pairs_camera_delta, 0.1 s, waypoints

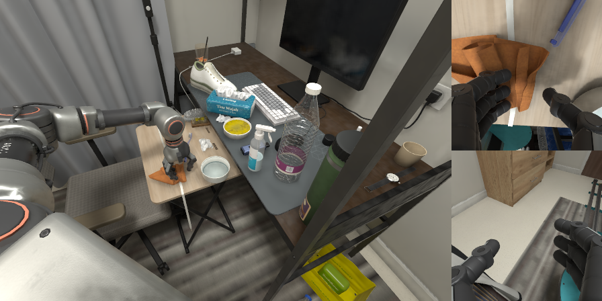R 285 719 186, -57 80 -22, -81 -50 30, 70, tips 0 -45 145, 23 43 146, 0 43 146, -23 43 146. L -173 77 821, 0 71 71, 92 -29 28, 41, tips 0 30 145, 23 -28 147, 0 -29 147, -23 -28 147. Base. Head 28 45. Camera 1312, 0 -71 -71

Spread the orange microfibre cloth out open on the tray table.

R: position x=+0 y=+1 z=-1 grip=+1 thumb thumb_x=+0 thumb_y=+0 thumb_z=+0 index index_x=+0 index_y=+0 index_z=+0 middle middle_x=+0 middle_y=+0 middle_z=+0 ring ring_x=+0 ring_y=+0 ring_z=+0 | L: position x=+4 y=-2 z=+3 rotation rx=+0.3 ry=-0.8 rz=-0.2 grip=+1 thumb thumb_x=+0 thumb_y=+1 thumb_z=+0 index index_x=+0 index_y=-1 index_z=+0 middle middle_x=+0 middle_y=+0 middle_z=+0 ring ring_x=+0 ring_y=-1 ring_z=+0 | base forward=+1 left=+0 turn_left=+0.0 | head pan=-0.1 tilt=+0.0
